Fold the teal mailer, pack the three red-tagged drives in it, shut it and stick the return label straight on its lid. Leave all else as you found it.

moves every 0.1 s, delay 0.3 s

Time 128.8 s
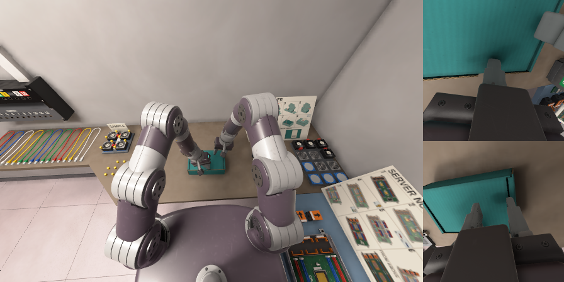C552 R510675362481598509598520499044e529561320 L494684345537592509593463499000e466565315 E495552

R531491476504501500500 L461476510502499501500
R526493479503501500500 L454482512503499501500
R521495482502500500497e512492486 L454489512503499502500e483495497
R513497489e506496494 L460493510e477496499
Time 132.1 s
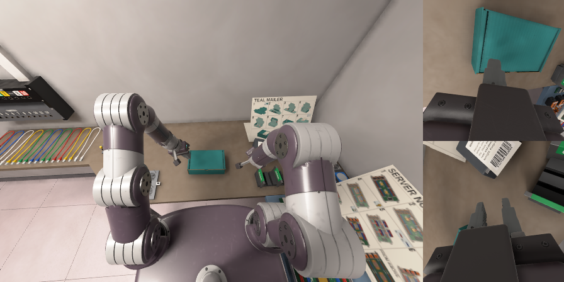C552 R557664349521581555556536425030e543556287 L467668353534593516594466499000e447554310 E495552

R515499498516506520500e534510516 Le500499501
R514501499515506520500e538514517
R514505499514506519500e538521514
R515508499512506518500
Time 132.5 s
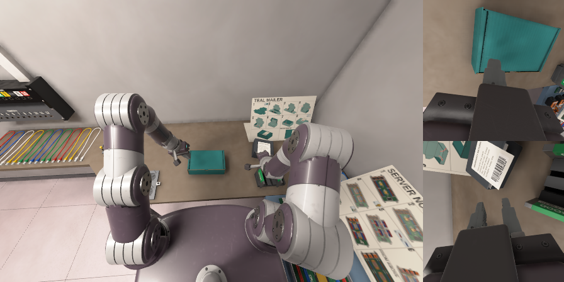C552 R566665349511569571535564432030e552559289 L467669353534593516594466499000e447554311 E495552

R514511499511505516500
R512512499509505513500
R510512497508504511500
R508511496506504509500
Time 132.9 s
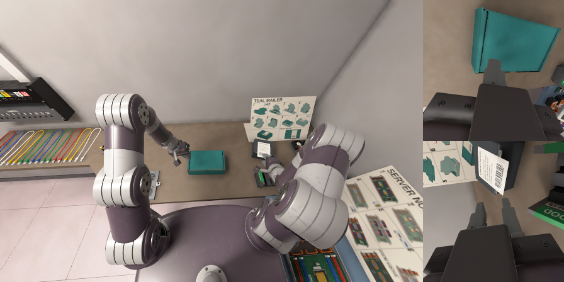C552 R572667349500556583508583445030e568567295 L466670353534593516594466499000e447555311 E495552

R504507497504502506500
hold
hold
hold
